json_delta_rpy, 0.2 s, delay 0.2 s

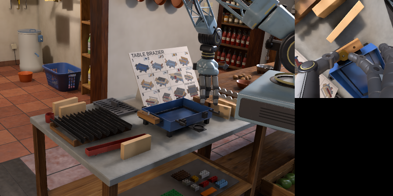R 483 -303 109, -2 0 -100, -60 80 1, 20, tips 0 -24 175, 30 94 176, 0 20 178, -30 94 176. Base. Camera -73 1109 599, 49 -80 -33, -84 -54 5

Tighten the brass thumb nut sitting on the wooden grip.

{"arm": {"position": {"x": 0.4, "y": -0.8, "z": 0.0}, "grip": 0.12, "thumb": {"thumb_x": 0.0, "thumb_y": -17.1, "thumb_z": 6.2}, "middle": {"middle_x": 0.0, "middle_y": 27.3, "middle_z": 12.0}}}
